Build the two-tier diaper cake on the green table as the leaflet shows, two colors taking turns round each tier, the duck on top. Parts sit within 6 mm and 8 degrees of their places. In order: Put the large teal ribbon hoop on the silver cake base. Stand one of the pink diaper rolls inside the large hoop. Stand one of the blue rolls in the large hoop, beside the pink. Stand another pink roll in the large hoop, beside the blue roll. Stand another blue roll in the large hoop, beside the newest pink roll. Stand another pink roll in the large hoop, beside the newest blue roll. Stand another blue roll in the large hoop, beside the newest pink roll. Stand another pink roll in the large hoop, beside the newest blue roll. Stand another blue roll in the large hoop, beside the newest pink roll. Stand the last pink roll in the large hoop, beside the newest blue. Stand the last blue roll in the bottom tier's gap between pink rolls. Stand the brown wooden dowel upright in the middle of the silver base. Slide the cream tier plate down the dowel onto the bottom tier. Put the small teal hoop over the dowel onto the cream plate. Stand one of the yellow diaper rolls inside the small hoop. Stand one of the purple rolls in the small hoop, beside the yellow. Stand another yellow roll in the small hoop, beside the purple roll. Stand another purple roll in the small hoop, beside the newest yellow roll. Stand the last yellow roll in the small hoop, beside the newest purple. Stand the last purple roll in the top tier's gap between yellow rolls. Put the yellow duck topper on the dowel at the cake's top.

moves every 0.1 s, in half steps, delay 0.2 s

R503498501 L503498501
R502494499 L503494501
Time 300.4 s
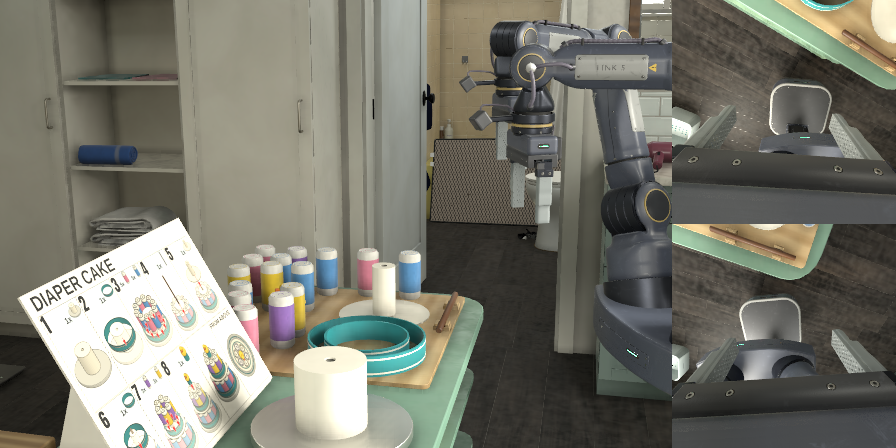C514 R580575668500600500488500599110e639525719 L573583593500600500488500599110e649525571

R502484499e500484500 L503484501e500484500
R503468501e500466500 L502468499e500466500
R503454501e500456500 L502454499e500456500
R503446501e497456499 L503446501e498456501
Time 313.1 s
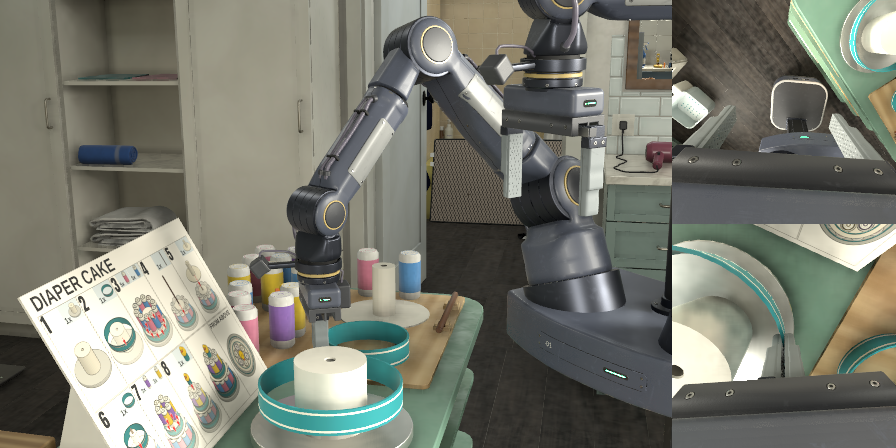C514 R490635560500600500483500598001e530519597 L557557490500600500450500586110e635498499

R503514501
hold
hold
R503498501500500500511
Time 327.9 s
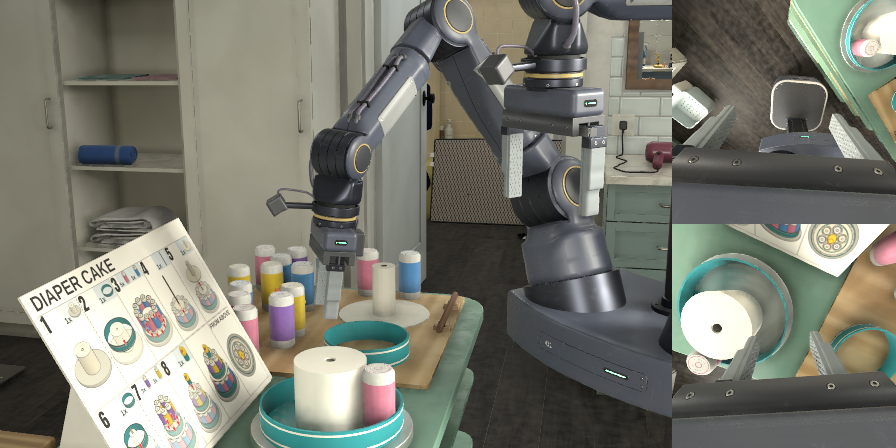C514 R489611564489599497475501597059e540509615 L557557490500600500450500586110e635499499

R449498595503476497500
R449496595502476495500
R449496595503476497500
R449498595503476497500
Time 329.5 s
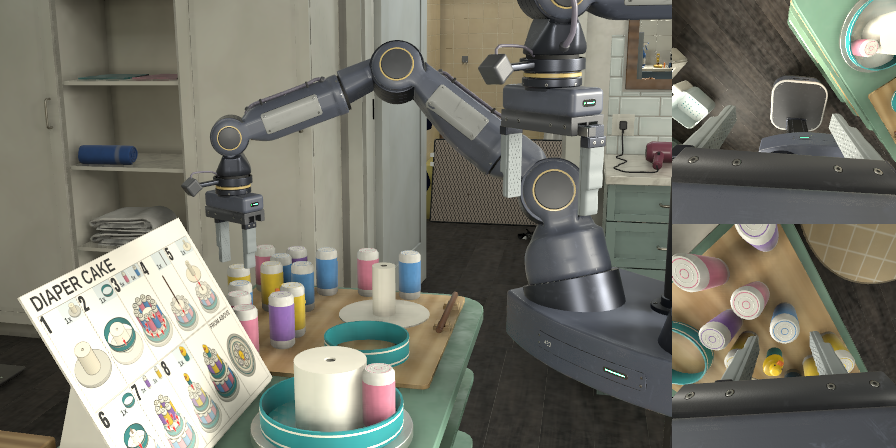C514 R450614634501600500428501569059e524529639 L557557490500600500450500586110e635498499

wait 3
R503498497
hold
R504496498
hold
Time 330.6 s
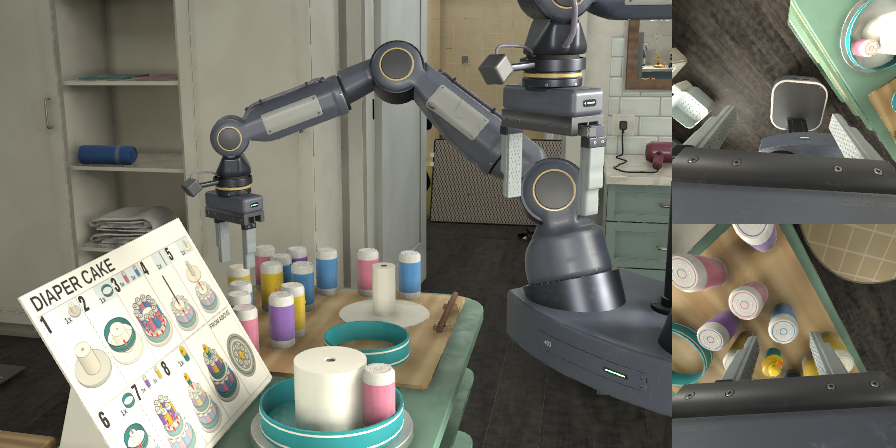C514 R450614634500600500428500569059e524529639 L557557490500600500450500586110e635498499

R502550499
R502542499
R502530499
R504514498
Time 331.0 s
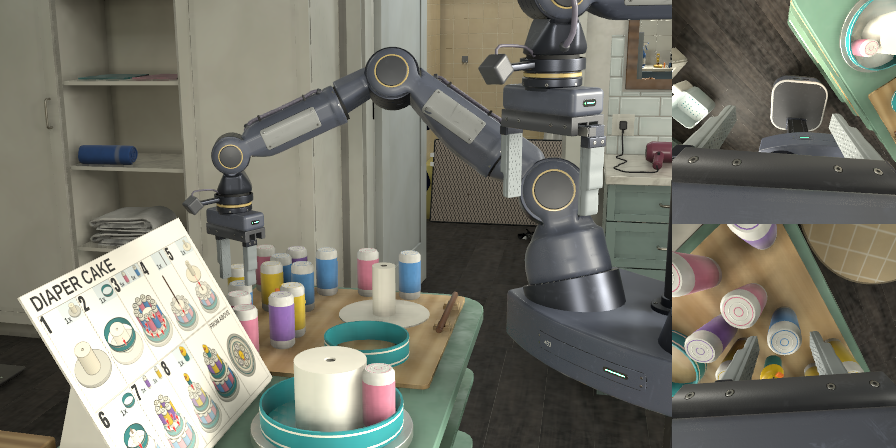C514 R450624634500600500428500569059e521533639 L557557490500600500450500586110e635498499

hold
hold
R502498499500500500474
R502498499
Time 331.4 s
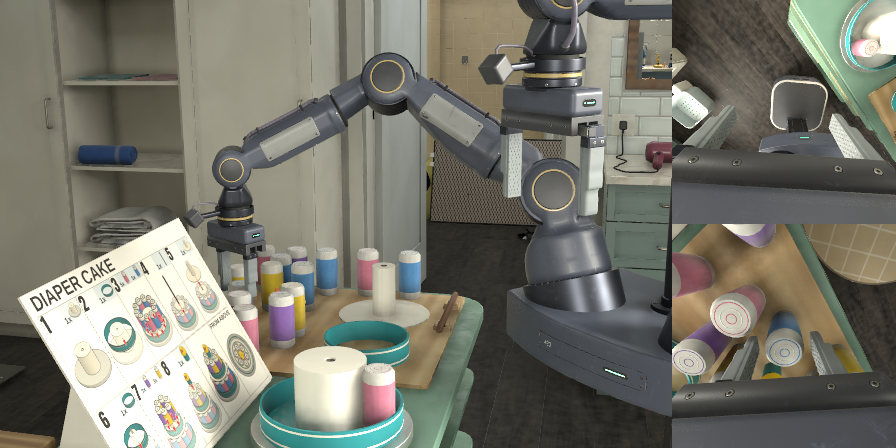C514 R451627633500600500428500570059e521533639 L557557490500600500450500586110e635498499

hold
hold
hold
hold
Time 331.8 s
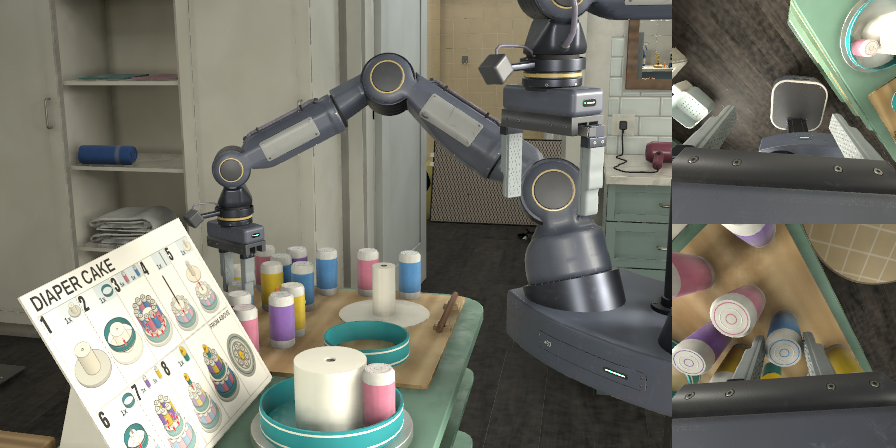C514 R450627633500600500428500570041e521534639 L557557490500600500450500586110e635498499

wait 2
R502478499501500502493
R503454501
R504424500
R504406498
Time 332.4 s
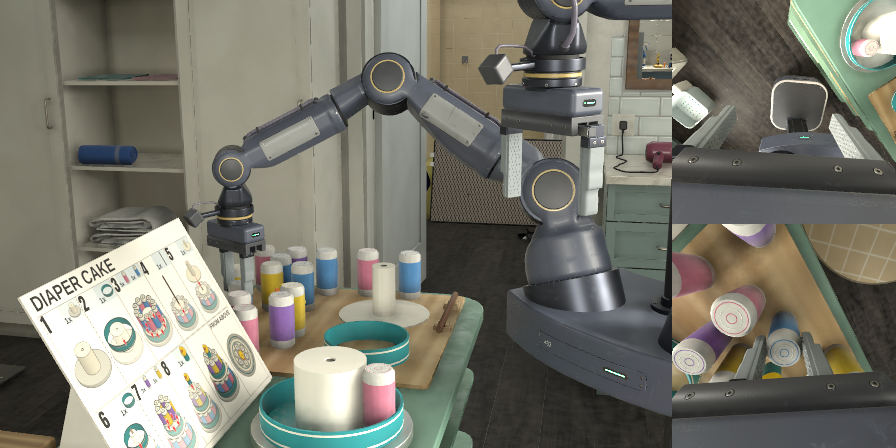C514 R450624633500600500428500570040e522531639 L556557490500600500450500586110e635498499

R502400499
R504410494
R513426475499498498500
R525448450499494498500
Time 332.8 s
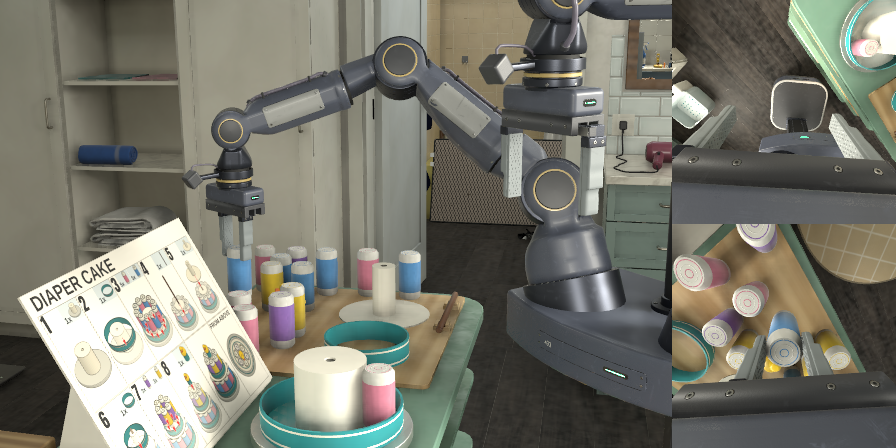C514 R451605633499600500428500570040e527525638 L557557490500600500450500586110e635498499

R537466423500490500500
R543480408500486500500
R547490402500484500500e519478483
R546496400500484500500
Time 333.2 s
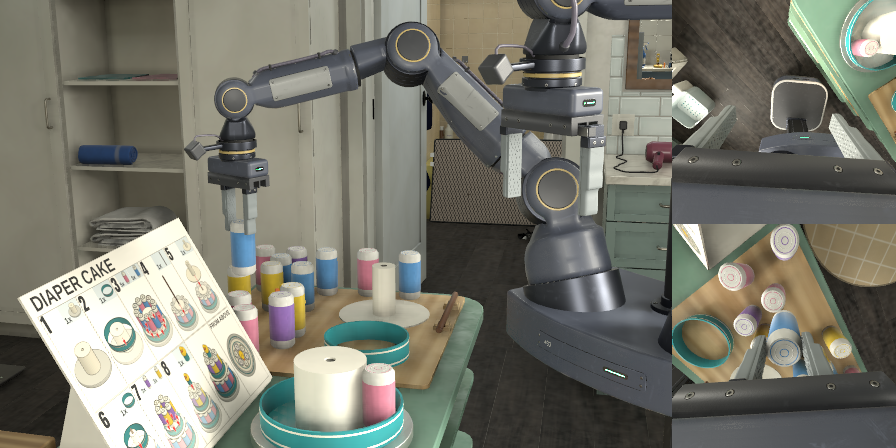C514 R456595621500600500424500565040e532518634 L557557490500600500450500586110e635498499

R547496397500482500500
R547498397500482500500
R546498400500482500500
R548496399498482501500
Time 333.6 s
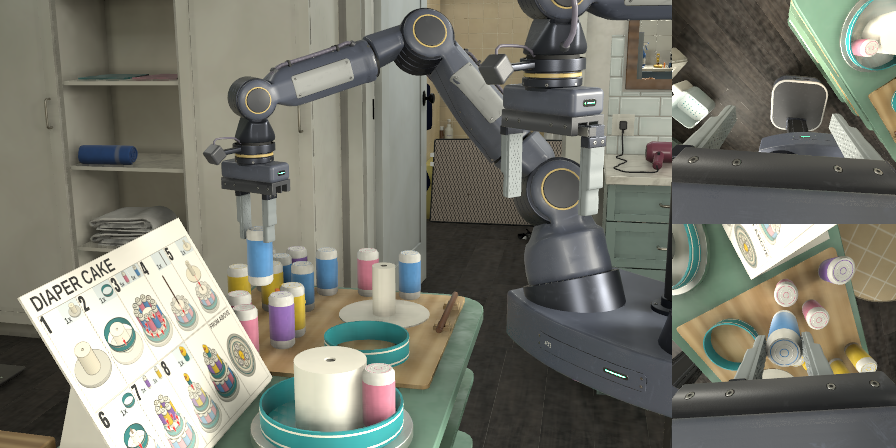C514 R466594600500600500417500555040e535514629 L557557490500600500450500586110e635499499

R547496402500482500500
R546498400499484498500
R546498400499484498500
R546498400498482501500
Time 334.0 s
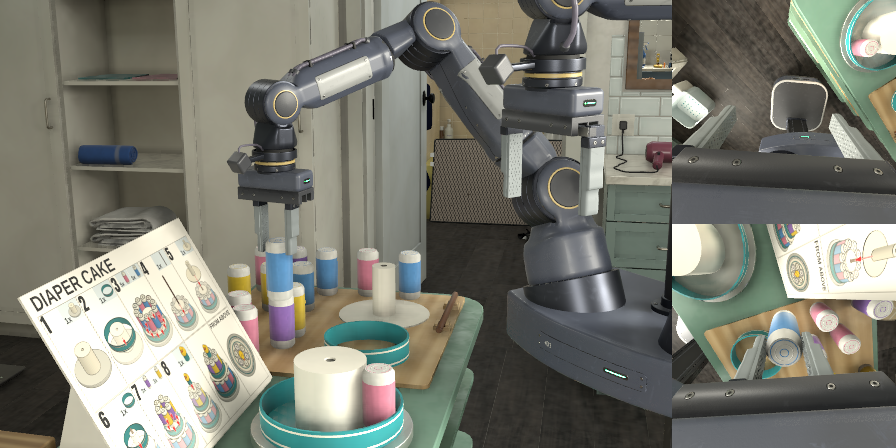C514 R475594578500600501410499544040e535513622 L557557490500600500450500586110e635499499

R546498400498482501500
R546498400500482500500
R548498399500482500500
R546498400500482500500
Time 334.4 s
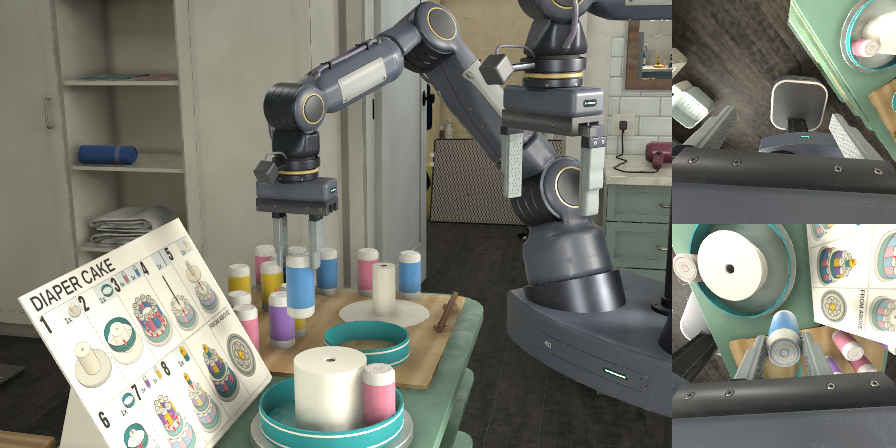C514 R485594556500600500405500532040e533514613 L557557490500600500450500586110e635499499

R546498400498482501500e486520441
R547500402498482501500e487522438
R543504408500486500500
R539508418500490500500
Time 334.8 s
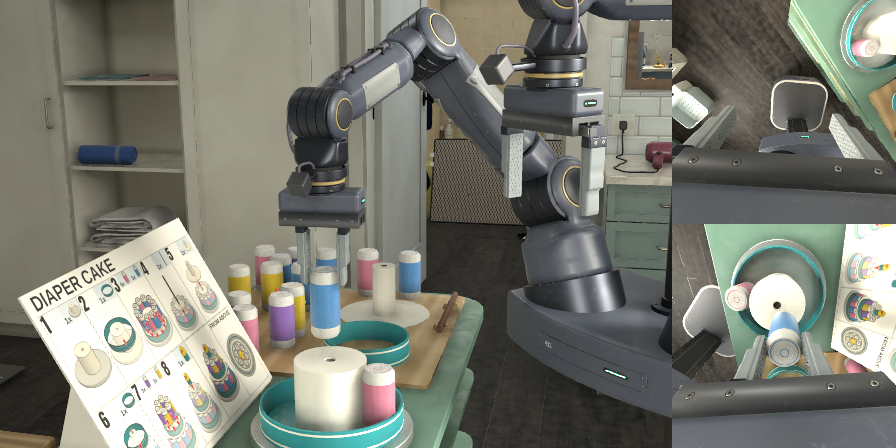C514 R494594535500600500402500519040e531517600 L557557490500600500450500586110e635499499

R528514443
R517516464
R509510485
hold
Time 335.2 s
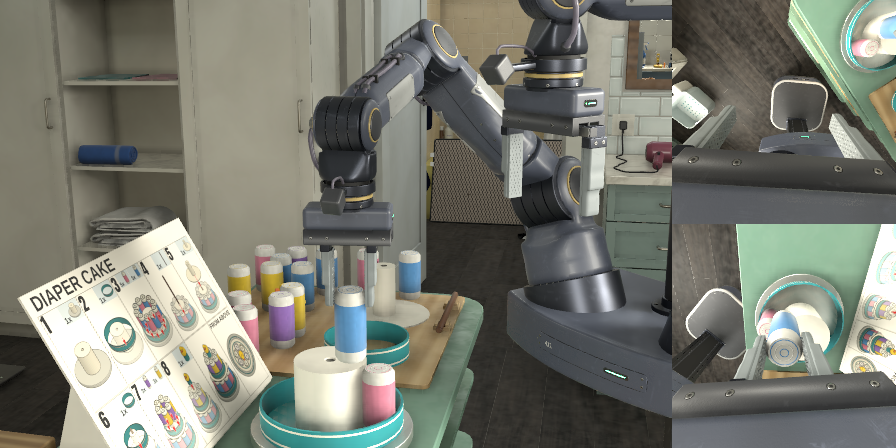C514 R501597519500600500401500513040e531521589 L557557490500600500450500586110e635499499

hold
R501498502
R501502502
R501516502500498500500
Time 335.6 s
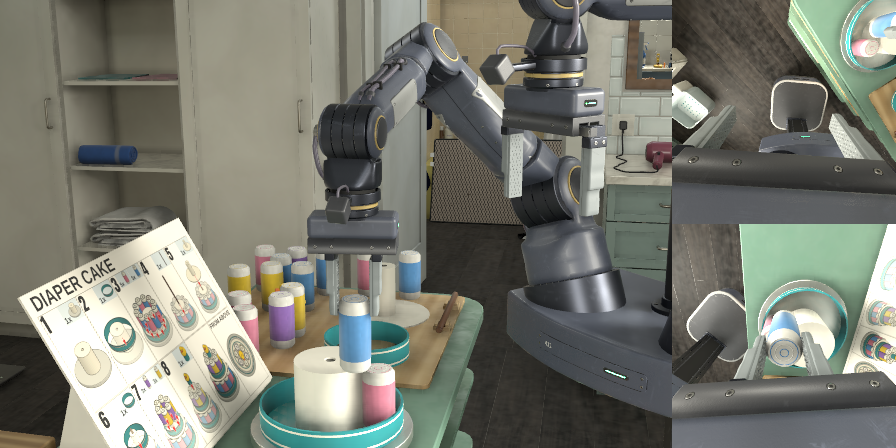C514 R502598518500600500401500513040e531521589 L557557490500600500450500586110e635499499

R501532502
R501548502500498500500
R501560502500496500500
R501566502
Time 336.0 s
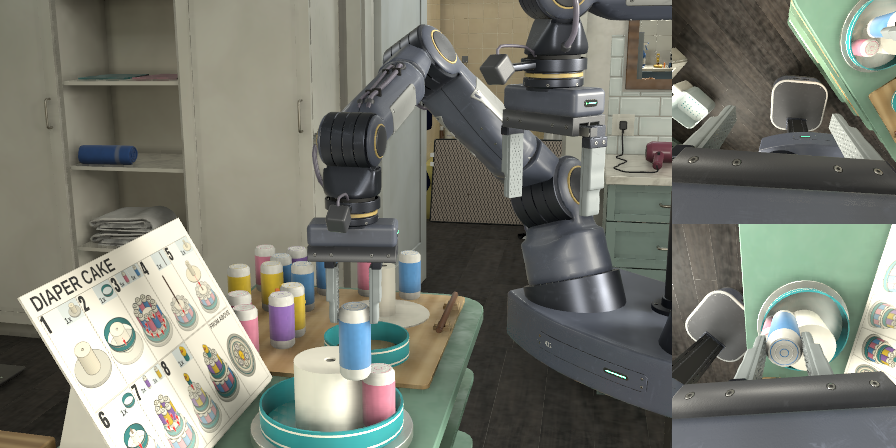C514 R502602518500600500401500512040e529523588 L557557490500600500450500586110e635499499

R501562502498496501500
R503556501498496501500
R503552501500496500500
R503542501
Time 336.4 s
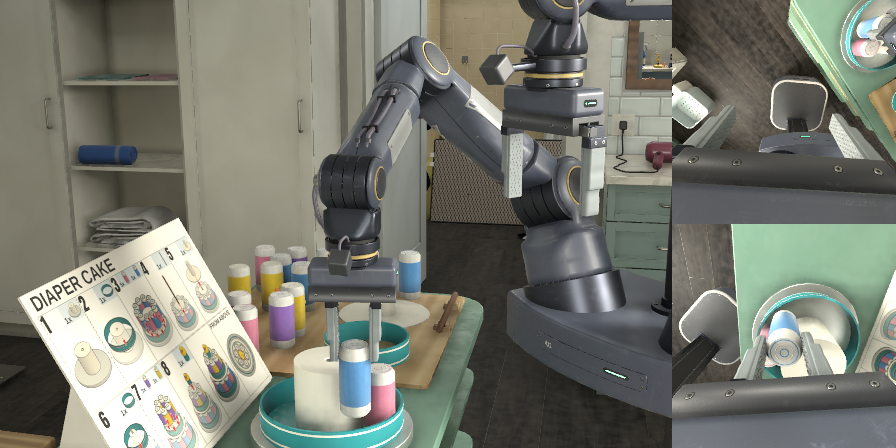C514 R502616518500600500400500509040e526528586 L557557490500600500450500586110e635499499

R501528502
R501514502
R501504502
hold
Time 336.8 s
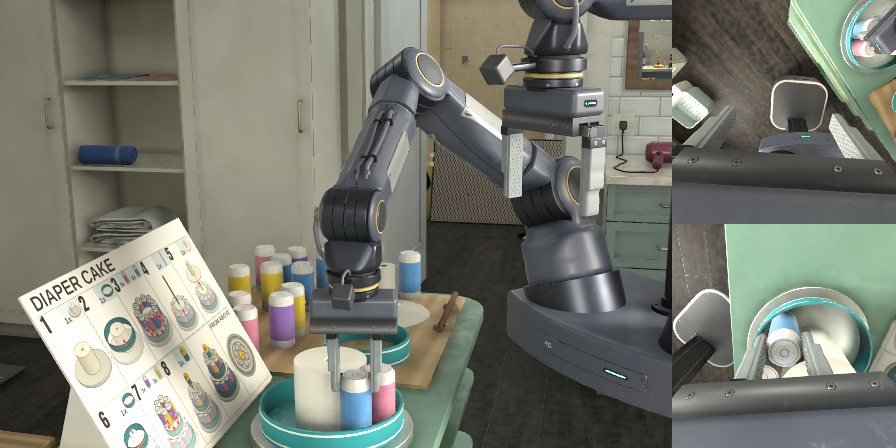C514 R502625518500600500400500508040e525531584 L557557490500600500450500586110e635499499

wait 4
R502498504
hold
hold
hold
